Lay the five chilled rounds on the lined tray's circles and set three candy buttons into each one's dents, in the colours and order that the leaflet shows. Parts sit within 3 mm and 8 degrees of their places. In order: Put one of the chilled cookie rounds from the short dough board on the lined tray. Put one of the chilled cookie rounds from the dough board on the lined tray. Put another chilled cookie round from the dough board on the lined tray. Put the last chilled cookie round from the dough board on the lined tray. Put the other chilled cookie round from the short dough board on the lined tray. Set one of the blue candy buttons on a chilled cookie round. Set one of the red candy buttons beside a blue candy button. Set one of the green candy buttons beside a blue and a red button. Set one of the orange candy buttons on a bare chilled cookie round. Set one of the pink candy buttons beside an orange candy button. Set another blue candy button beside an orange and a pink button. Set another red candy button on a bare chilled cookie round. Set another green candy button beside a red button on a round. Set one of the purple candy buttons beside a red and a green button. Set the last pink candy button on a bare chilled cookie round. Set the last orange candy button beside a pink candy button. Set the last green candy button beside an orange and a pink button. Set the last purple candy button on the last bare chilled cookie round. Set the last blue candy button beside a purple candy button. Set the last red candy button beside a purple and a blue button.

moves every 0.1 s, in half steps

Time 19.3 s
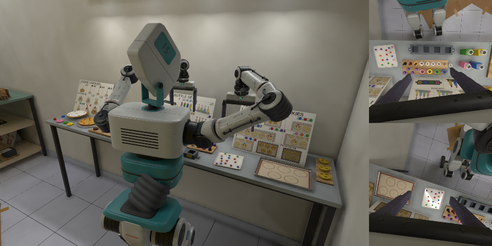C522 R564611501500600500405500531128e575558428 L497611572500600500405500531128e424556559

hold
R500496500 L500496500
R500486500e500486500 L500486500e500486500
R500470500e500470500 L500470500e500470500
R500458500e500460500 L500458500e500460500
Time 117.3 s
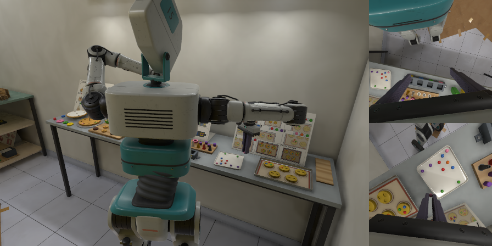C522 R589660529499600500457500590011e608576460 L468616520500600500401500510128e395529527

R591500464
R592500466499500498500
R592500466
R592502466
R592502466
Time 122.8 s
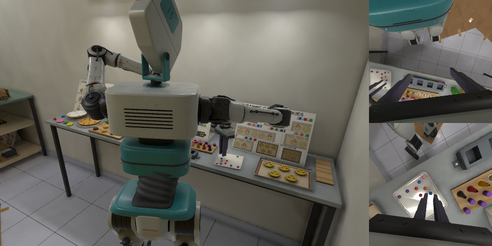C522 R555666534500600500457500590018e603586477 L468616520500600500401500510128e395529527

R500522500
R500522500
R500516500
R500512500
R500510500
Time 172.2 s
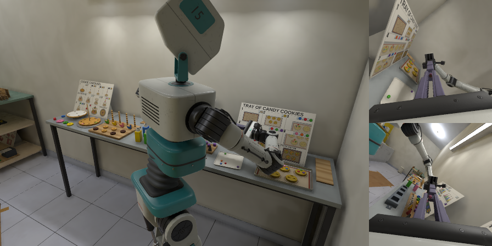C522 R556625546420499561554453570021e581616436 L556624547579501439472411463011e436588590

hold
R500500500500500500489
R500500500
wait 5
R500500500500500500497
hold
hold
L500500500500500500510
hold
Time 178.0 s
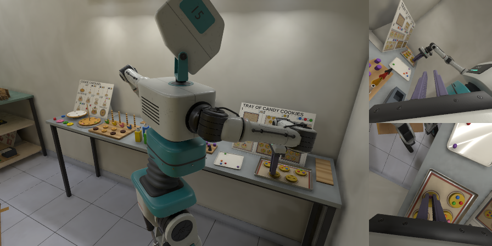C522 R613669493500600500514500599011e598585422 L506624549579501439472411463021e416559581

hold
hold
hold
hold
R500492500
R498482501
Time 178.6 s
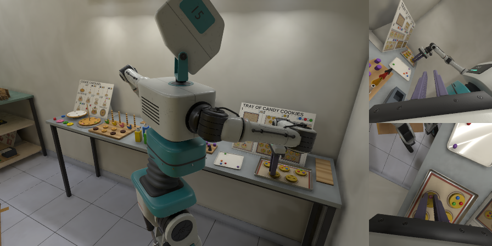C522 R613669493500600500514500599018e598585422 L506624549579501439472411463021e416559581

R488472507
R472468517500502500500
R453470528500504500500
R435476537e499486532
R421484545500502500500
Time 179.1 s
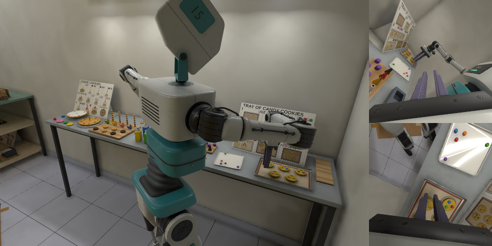C522 R603661499500600500516500599018e598582425 L506624549579501439472411463021e416559581

R411490548500504500500
R407496549
R409500549499504503500
R410500551501504502500e481504563
R410500551e477502564
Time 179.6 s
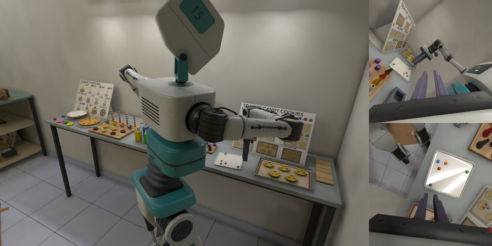C522 R579660512500600500519500598018e595583440 L506624549579501439472411463021e416559581

R409504549500502500500e471508566
R411512548500504500500e467512566
R422518544500504500500
R435522537
R456524525501502502500
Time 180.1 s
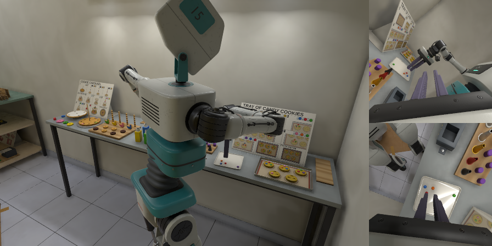C522 R557664525500600499522501598018e586586457 L506624549579501439472411463021e416559581

R475522514
R489512506
R496504501502500499500
hold
hold
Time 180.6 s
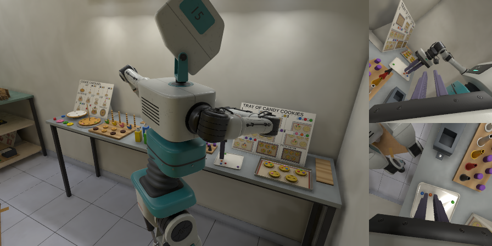C522 R553667527500600500523500597018e584588459 L506624549579501439472411463021e416559581

hold
R500510500
R500522500
R500524500
R500518500
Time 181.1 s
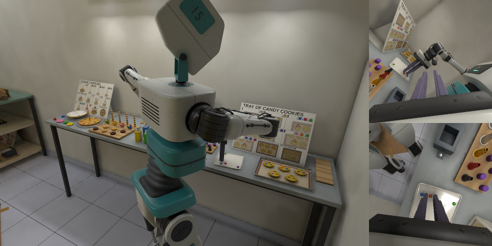C522 R553670527500600500523500597018e583590459 L506624549579501439472411463021e416559581

R500512500
R500508500
hold
hold
R500500500500500500491
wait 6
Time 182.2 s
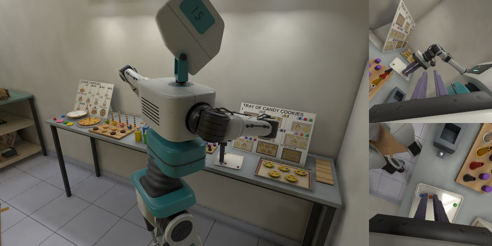C522 R553672526500600500523500597018e583591459 L506624549579501439472411463021e416559581

hold
hold
hold
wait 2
R500490500
R502478499
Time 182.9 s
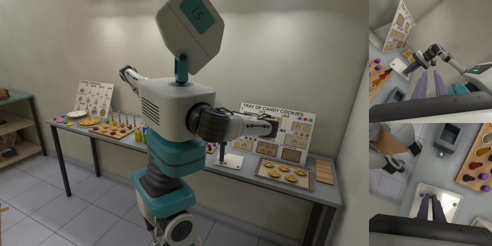C522 R553671527500600500523500597011e583591459 L506624549579501439472411463021e416559581

R515466494500496500500
R531460486500490500500
R553462476500486500500e530470465
R573470466498484501500e534470453
R587478459498484501500e535478444
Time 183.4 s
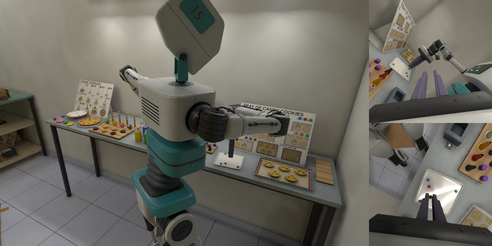C522 R567661520500600500512500599011e589584452 L506624549579501439472411463021e416559581

R595486456500484500500e533484439
R597494455500484500500
R597498455500484500500
R598500455498484501500
R600502454497484499500
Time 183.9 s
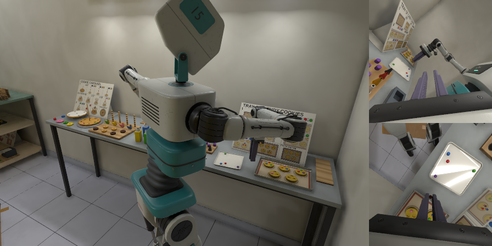C522 R591660509499600500498500600011e596582435 L506624549579501439472411463021e416559581

R598504455499484498500
R597504455500484500500e509490460
R585506460500484500500
R572508469499484498500
R548510480499488498500
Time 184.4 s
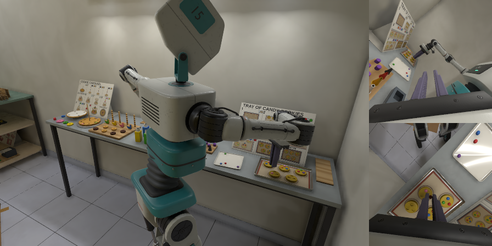C522 R616662498499600500482500598011e598581426 L506624549579501439472411463021e416559581

R527508488499494498500
R511504494
hold
hold
R500500500
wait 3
R500514500
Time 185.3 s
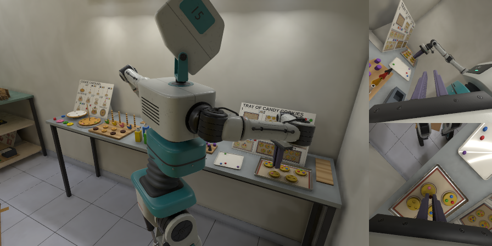C522 R618663496500600500480500598011e598581426 L506624549579501439472411463021e416559581

R498528501
R498530501
R501522502
R500516500
R500512500500498500507
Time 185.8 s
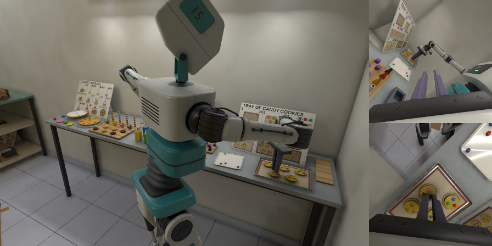C522 R618668497500600500480500598011e598585427 L506624549579501439472411463021e416559581

hold
hold
hold
hold
hold
R500492500
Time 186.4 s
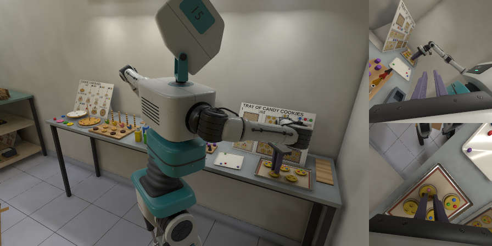C522 R618670497500600500479500598018e598585427 L506624549579501439472411463021e416559581

R498482501
R488472509500492500500
R477468519500484500500
R460470536500476500500
R447476547500472500500e496484534
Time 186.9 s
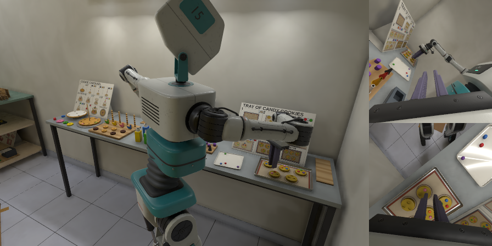C522 R615663500500600500471500596018e598582429 L506624549579501439472411463021e416559581

R436484556500472500500
R429490561500472500500
R426496564501472502500
R426500564501472502500
R428500563500472500500e474500567
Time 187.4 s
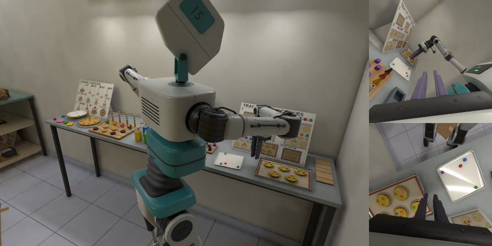C522 R594660518500600500444500583018e594582443 L506624549579501439472411463021e416559581

R428500563500472500500e471496564
R426500566500472500500
R426500564500472500500
R428504563500472500500
R429510563502472499500
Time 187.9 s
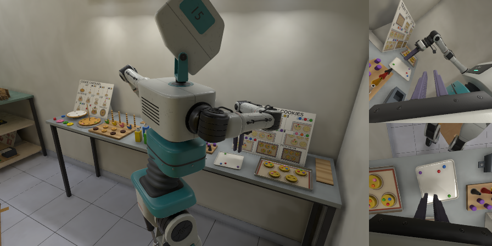C522 R574660535500600499424500565018e583582462 L506624549579501439472411463021e416559581

R436518556502472499500
R447524547500472500500
R465524532500480500500
R479520518502488499500
R492512507
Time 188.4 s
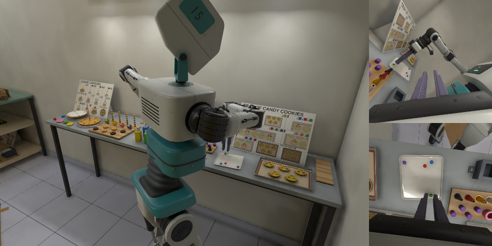C522 R562666546500600499412500548018e571586473 L506624549579501439472411463021e416559581

hold
hold
hold
hold
R502512499e499496503
R502522499e496504501
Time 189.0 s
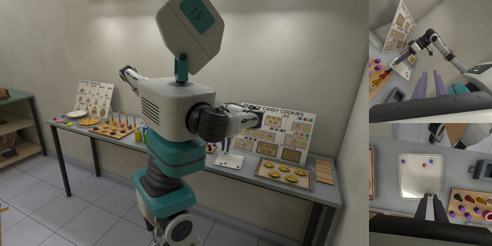C522 R562668546500600500412500548018e571586473 L506624549579501439472411463021e416559581

R500522500
R498518501
R500512500
R502508499
hold
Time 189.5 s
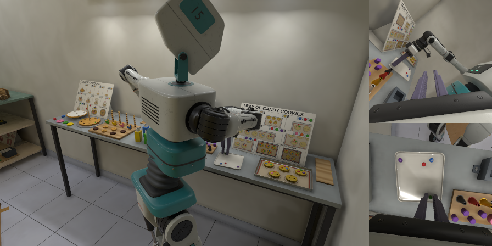C522 R562672546500600500412500548018e570588474 L506624549579501439472411463021e416559581

hold
R500500500500500500492
hold
hold
hold
R500500500500500500497
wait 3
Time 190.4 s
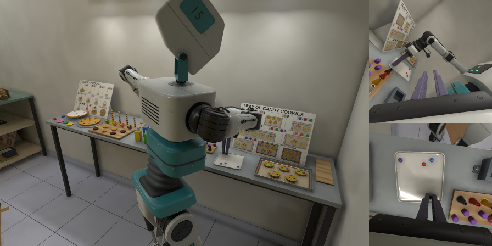C522 R562672546500600500412500548011e570589474 L506624549579501439472411463021e416559581

R500490500
R501480497500498500500
R511466489500490500500
R524458478500482500500
R541460461498474501500
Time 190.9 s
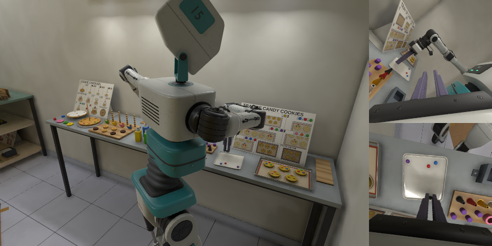C522 R563667545500600500410500543011e575585471 L506624549579501439472411463021e416559581

R554468446498470501500
R564480436501470502500e560480433
R570488429501468502500
R573494428498468501500
R573498428498470501500
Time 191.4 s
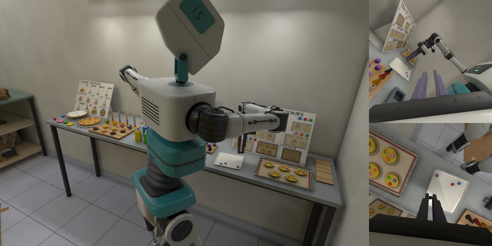C522 R582660526500600501401500513011e589581452 L506624549579501439472411463021e416559581

R575502427498470501500
R575502427498468501500e529492429
R573500428497468499500e524486433
R573500428497468499500e519492431
R573502428500470500500e516496434
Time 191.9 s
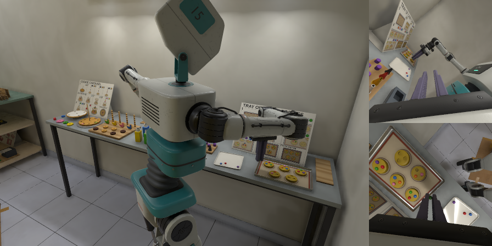C522 R600660508500600500401500486011e597579433 L506624549579501439472411463021e416559581

R573504428500470500500e512496436
R566506437498468501500e506500449
R553508448497470499500e504498464
R536510465499478498500
R520508480500488500500
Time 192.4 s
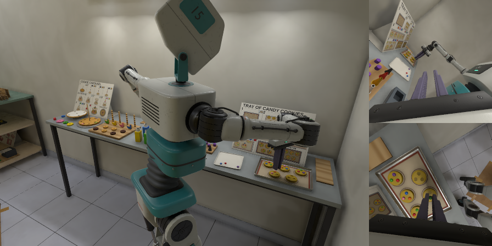C522 R618662491500600500410500457011e599579420 L506624549579501439472411463021e416559581

R509506490500494500500
hold
hold
hold
hold
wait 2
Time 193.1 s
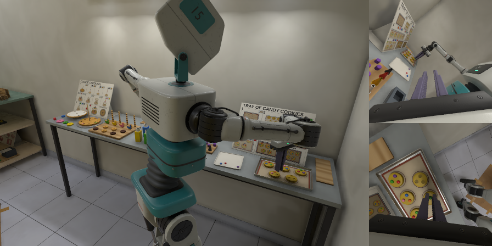C522 R619663490500600500411500455011e599579419 L506624549579501439472411463021e416559581

R499512503
R499526503
R500530500
R500524500
R500516500
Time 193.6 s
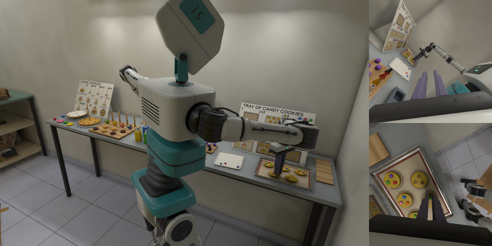C522 R619668490500600500411500455011e599582420 L506624549579501439472411463021e416559581

R500510500500500500507
hold
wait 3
R500500500
hold
hold
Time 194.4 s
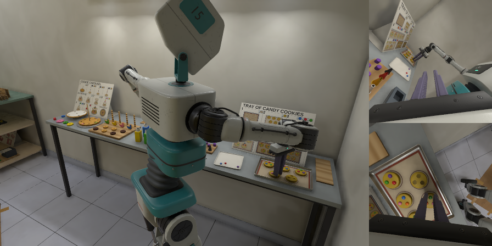C522 R619669490500600500411500455018e599583420 L506624549579501439472411463021e416559581

R500492500
R498482501500498500497
R488472507500494500500
R473468512500488500500
R455470521500482500500
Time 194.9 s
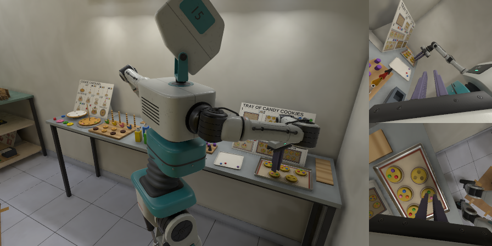C522 R615663492500600500414500449015e599580420 L506624549579501439472411463021e416559581

R440476529500478500500
R425484534498476501500e499488530
R418490539498476501500
R415496540500478500500
R414500539501478502500
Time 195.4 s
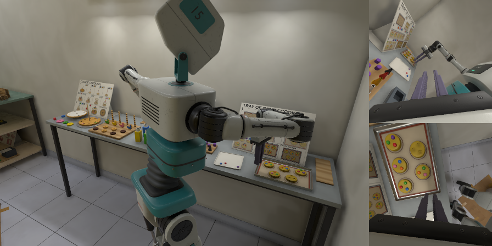C522 R593660502500600500427500432015e598578428 L506624549579501439472411463021e416559581

R416506538501478502500
R418512539500478500500
R427518534500476500500e486510548
R440524527501478502500e486506544
R458524520501484502500e489512528
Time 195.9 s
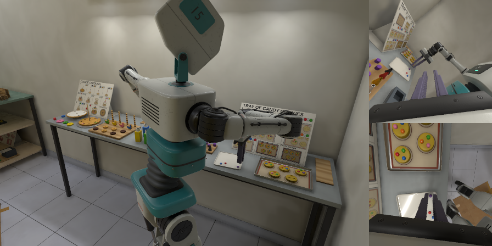C522 R574665511500600500443500418015e595581440 L506624549579501439472411463021e416559581

R476520511500490500500e491514521
R491512505
hold
R500500500
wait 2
R500510500
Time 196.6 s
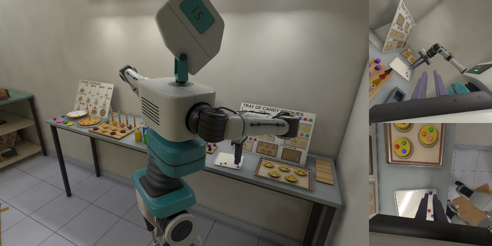C522 R572667512500600500445500416015e594583442 L506624549579501439472411463021e416559581

R500522500
R500524500
R500518500
R500512500
R500508500
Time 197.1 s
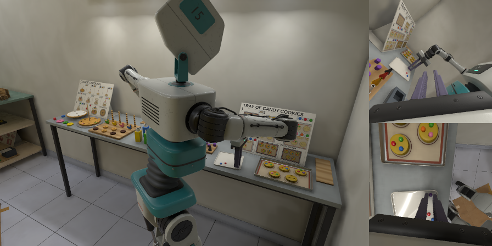C522 R572671512500600500445500416015e593585443 L506624549579501439472411463021e416559581

hold
hold
R500500500500500500494
hold
hold
hold
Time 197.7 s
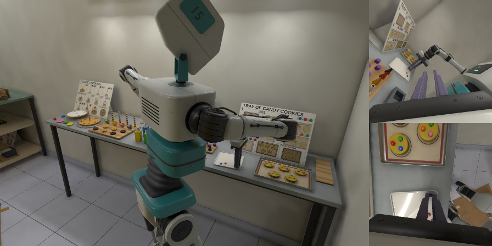C522 R572672512500600500445500416011e593586443 L506624549579501439472411463021e416559581

hold
hold
R500490500
R502480499500502500500
R513466495500510500500
R529458487500518500500
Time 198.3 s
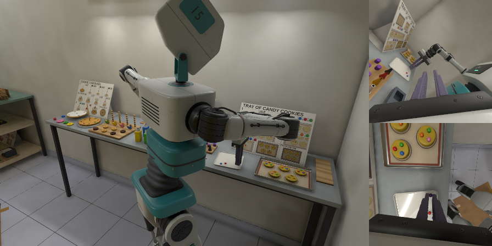C522 R574666511500600500441500419011e594584442 L506624549579501439472411463021e416559581

R547460478500526500500
R563470470500532500500
R579480466500532500500e515482454
R586488461500532500500e513482455
R588494461500532500500
